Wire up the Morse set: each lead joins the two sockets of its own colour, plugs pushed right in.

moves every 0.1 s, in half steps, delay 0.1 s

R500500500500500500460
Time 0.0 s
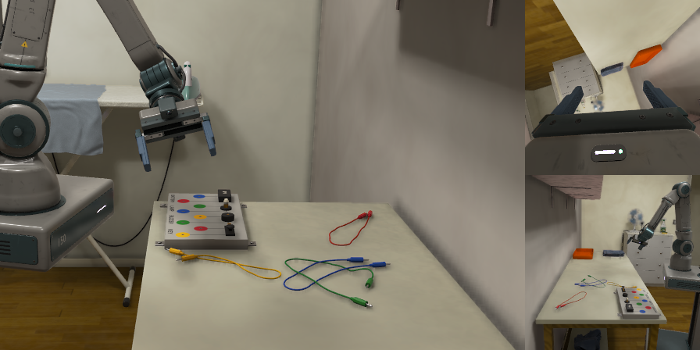C516 R468582561526550417596476516110e402482596

R510502505500496500460
R527506515500488502460
R551512529500478504465
R576518544501470506500
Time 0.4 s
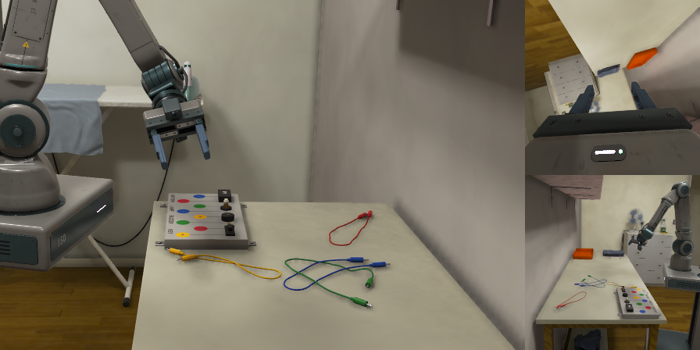C516 R472582563531550419595477522053e403482597

R589524551501464508500
R595528556499462508500
R595530558499462508500
R595534558499462506500
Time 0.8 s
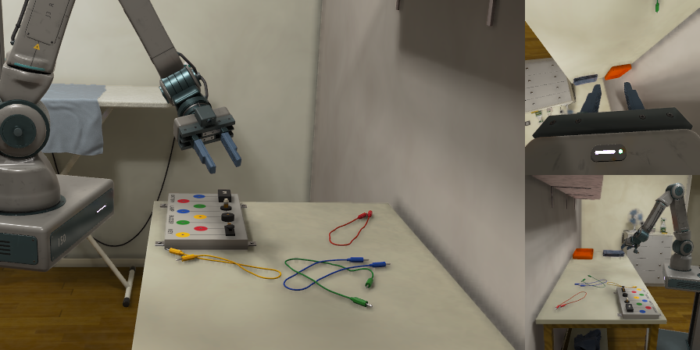C516 R491588574548552429587482546042e413485600

R595536558499462506500
R595538558499462508500
R593540558499462508500
R591542558499462506500
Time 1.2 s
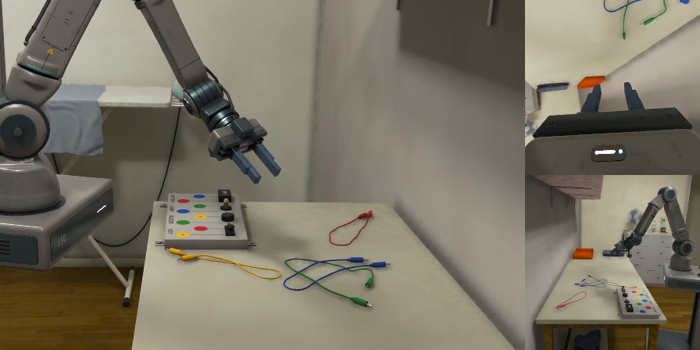C516 R511596587562555444572488568042e426490604

R589546555499462506500
R589548555499462506500
R585550553497462506500
R579552550497460506500
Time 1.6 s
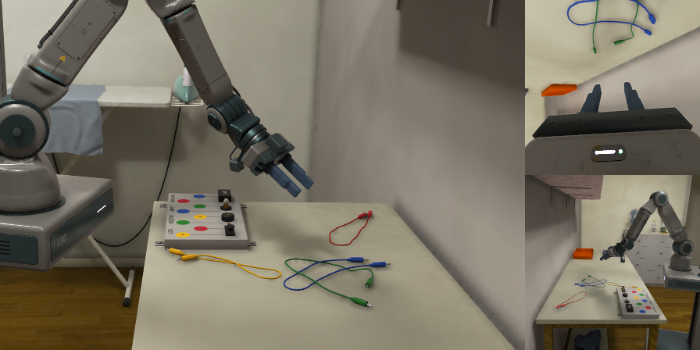C516 R530605599572557462552492585042e439498606

R575556548497460508500
R570556543497462506500
R564558539497462506500
R559560534497462506500
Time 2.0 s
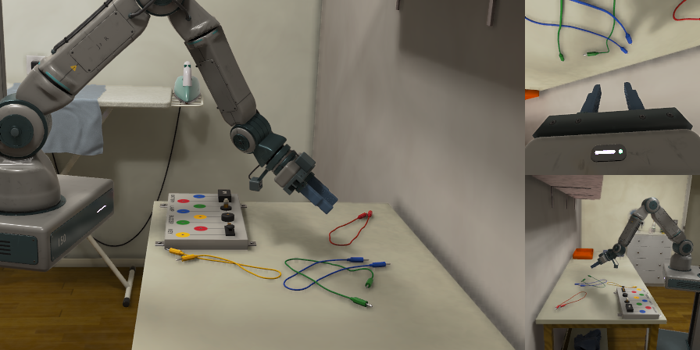C516 R546617610578560481526496596042e452508605

R551562529497462506500
R544564525497462506500
R530554517498466504500e541552436
R519540508498474504500e529542433
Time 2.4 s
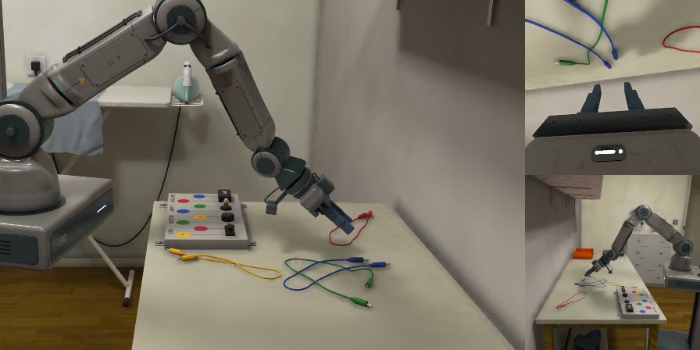C516 R556631616577564501499500600042e463520599

R512522503500484502500
hold
hold
hold
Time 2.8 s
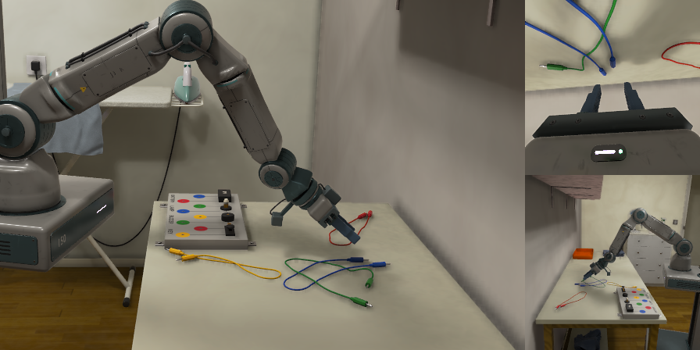C516 R558635617576565508489500599042e467527589

R500502498500500500484
R502516502e509516489
R502532504e516530480
R504540504
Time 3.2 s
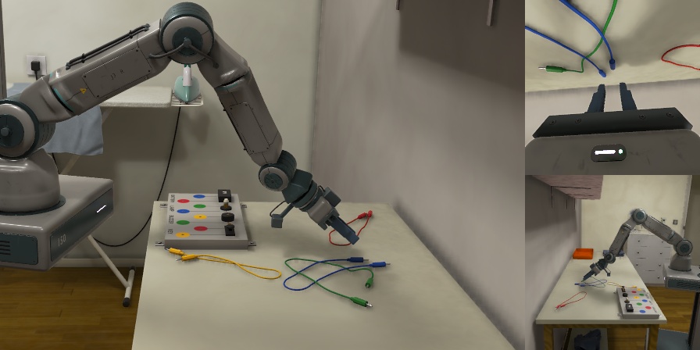C516 R558637617576565508489500599026e468528588

R502538504500502498500
R504532502
R508526501
R508522501
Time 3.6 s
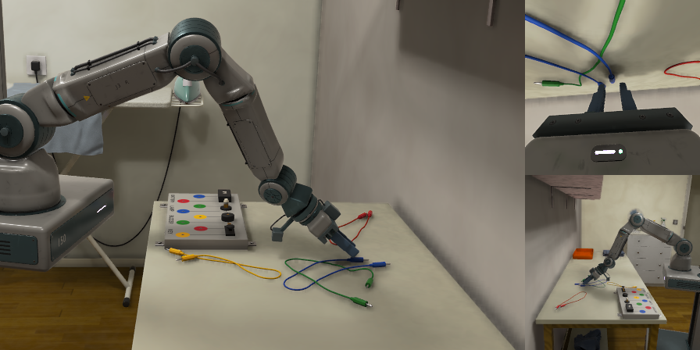C516 R559645618576564507490500600026e471535587

R504516500
R502508500
R502504498
R500502500
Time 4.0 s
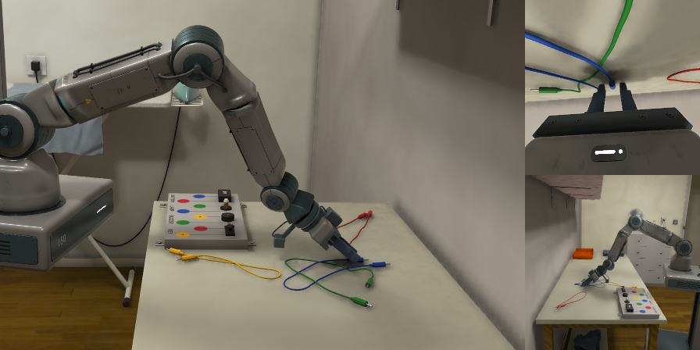C516 R560648618577564507490500600026e473538587

hold
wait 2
R500502500
R500504500500500500474
hold
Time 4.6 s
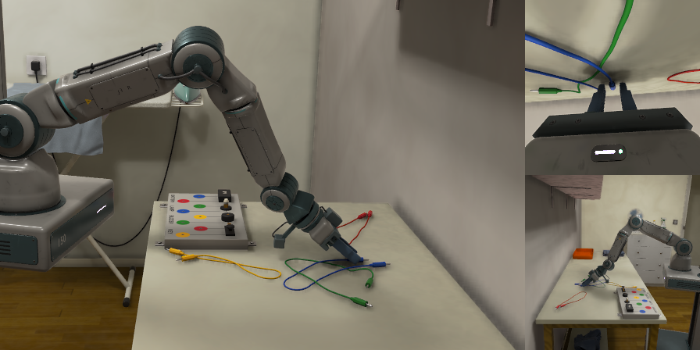C516 R560648618576564507490500600026e473539587

hold
hold
hold
hold
R490482501506502505500
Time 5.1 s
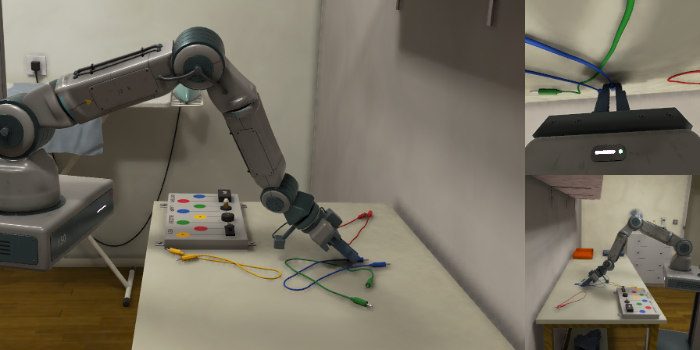C516 R560649618577564507490500600010e473539587

R480460502513506507500e481462474
R465432506521510510500e468440462
R452418515527512515500
R443412526530512519500
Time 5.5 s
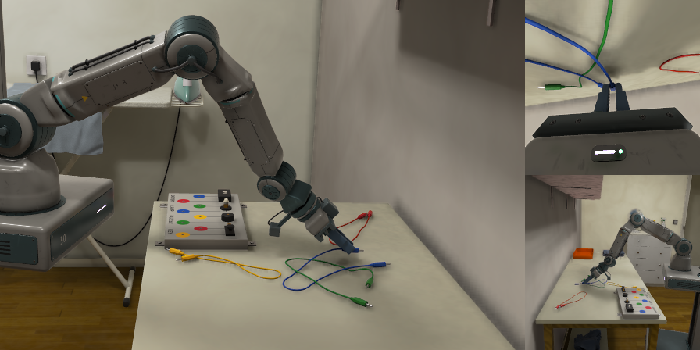C516 R556641619574567510495491599010e469532582

R440416536530514521500
R437424542528514521500
R432432551528514523500
R430440555528516523500
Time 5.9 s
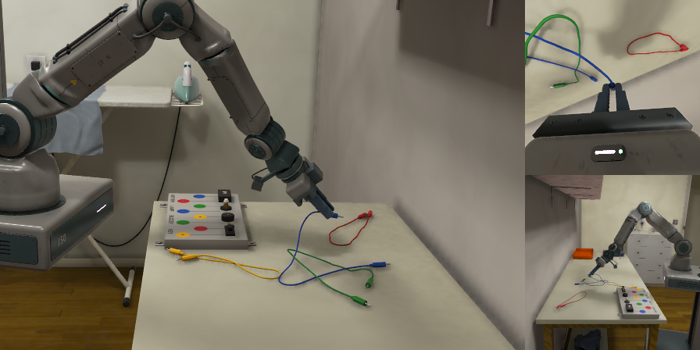C516 R543623625565574518507470595010e457514582

R429446561528516523500
R429454565526514525500
R429458569523514527500
R428462573523516527500
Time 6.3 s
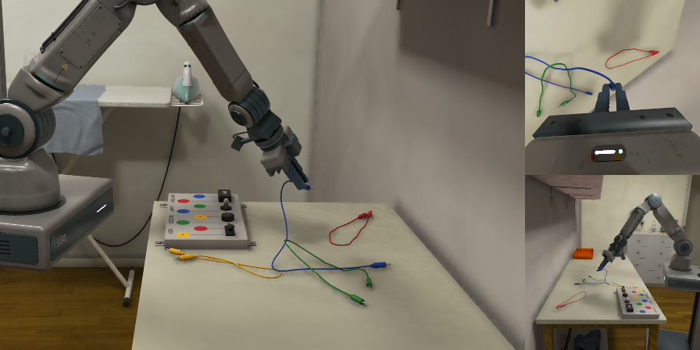C516 R528612638554580527524454586010e444500594

R426468575521516526500
R426478573521516526500
R428484577521516528500
R428490579519516528500
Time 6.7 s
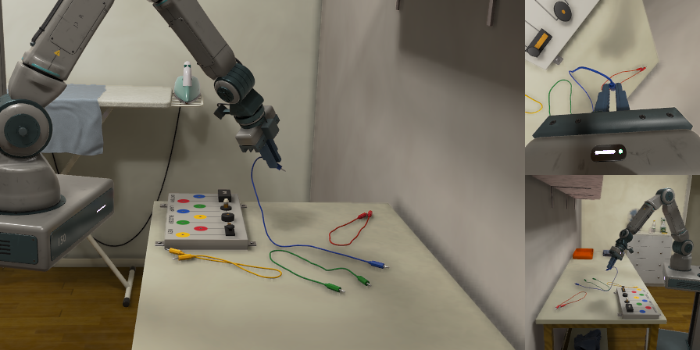C516 R512605654542583536543447573010e430493612

R428496579519516528500
R432500577519516530500
R434506578517514530500
R436512576517516530500
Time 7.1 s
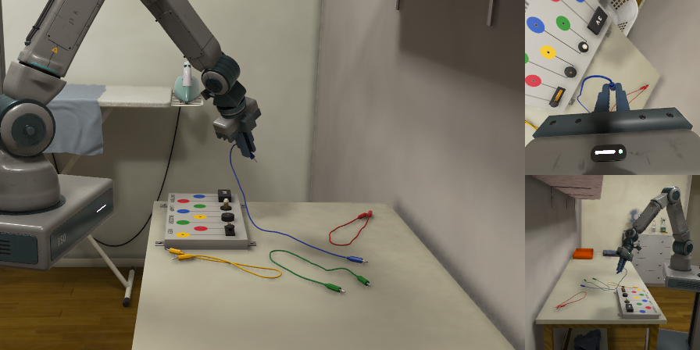C516 R496603671528585544563449559010e423492618

R438518574517516530500
R440524570515516532500
R445530567513516531500
R447536563513516531500e526524521
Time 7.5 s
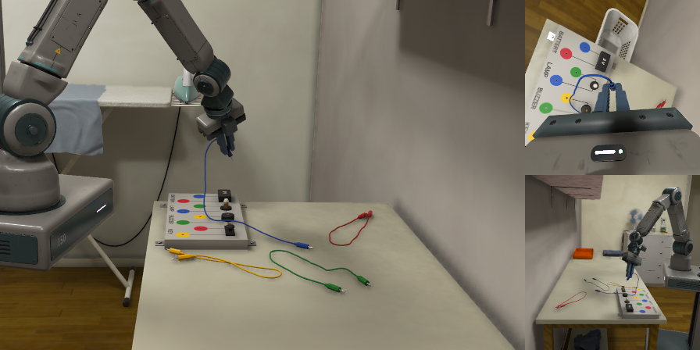C516 R483607687514585551579459545010e424494624

R454542558513518531500
R461550548513518531500
R463556542511518533500
R472564533509518533500
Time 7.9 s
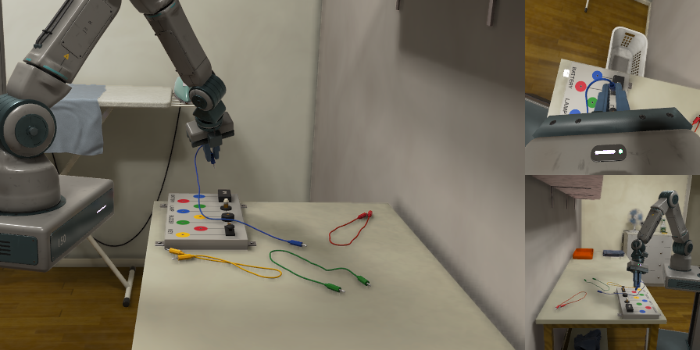C516 R472617699502582558592476531010e430500629

R479568526507518531500
R486560515506514525500
R493544505504510517500
R498522500503504508500
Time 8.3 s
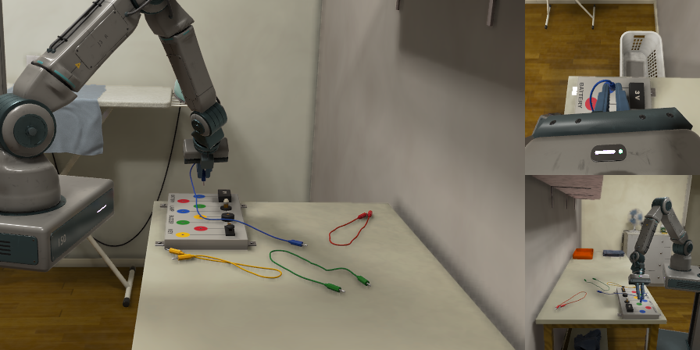C516 R468630705491578562598497518010e440511635

hold
R500498500500500500500
hold
hold
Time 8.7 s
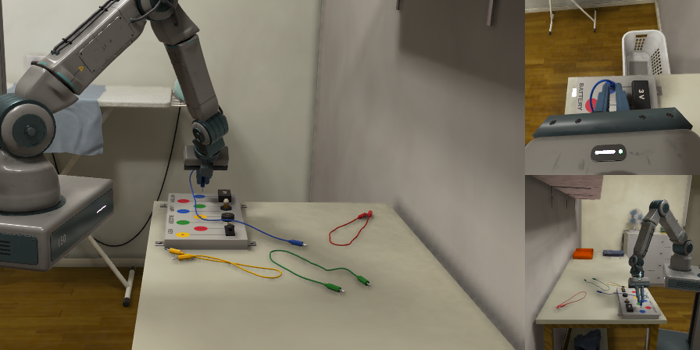C516 R467633705489577563599500516010e443513635

R491512507
R482522514
R487520513
R495510506
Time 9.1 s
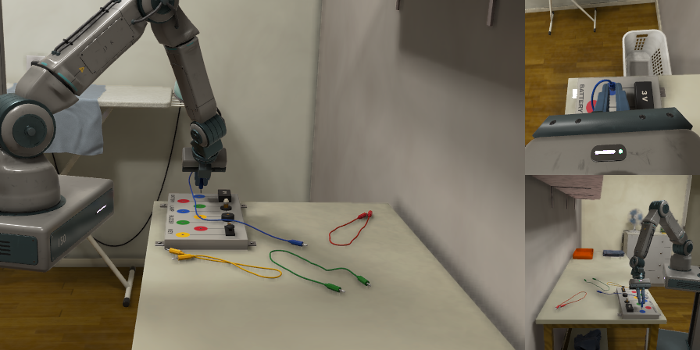C516 R466636707490577563599500516010e443514637

R500506500
R500506500
R500508500
R500510500
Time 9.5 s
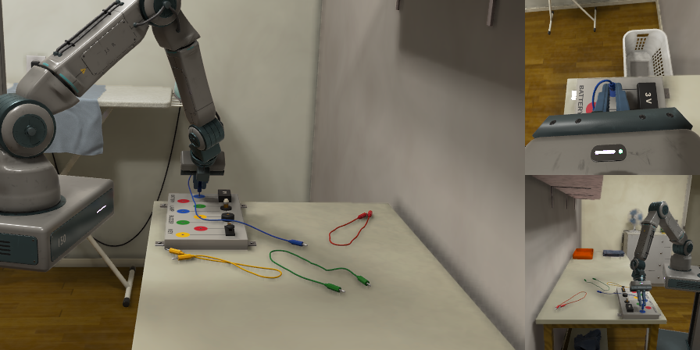C516 R465638707489577563599500516010e444516638

R500508500
hold
hold
R500516500
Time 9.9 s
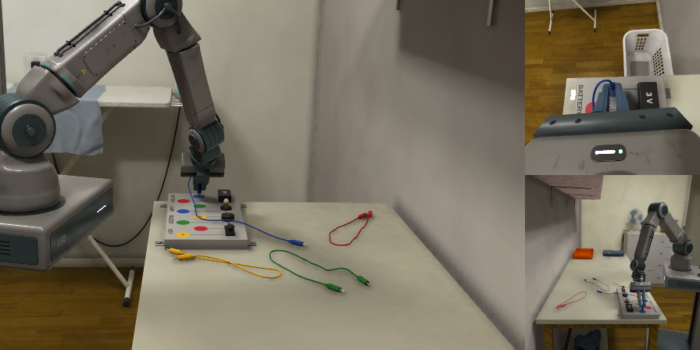C516 R465639707489576564599500516010e445517638

R500528502
R500532502
R500534504
R500530504
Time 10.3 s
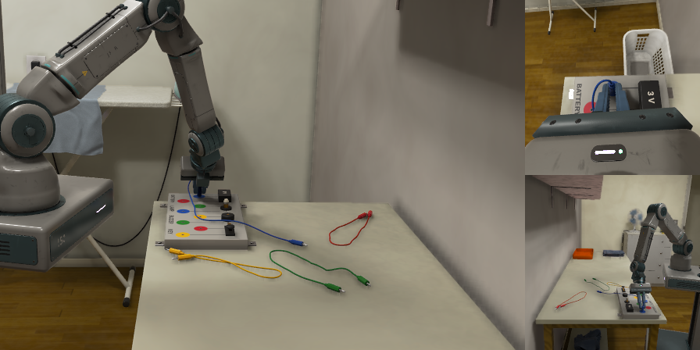C516 R465641707489576564599500516010e446519638

R500528504
R500518502
R500508500
R500506500
